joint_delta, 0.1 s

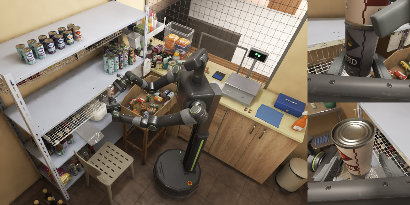R joints 32 22 109 -141 78 -5, 652 -208 1220, 76 41 -51, 47 -88 0, 84. L joints 54 -15 37 -102 59 -86, 655 -212 1138, 14 -98 -14, -99 -14 0, 52. Torso joints 889. Camera 632 1118 2436, -17 -69 -70, -98 17 7

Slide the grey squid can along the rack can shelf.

R454480483498409457493 L500500501500500500491
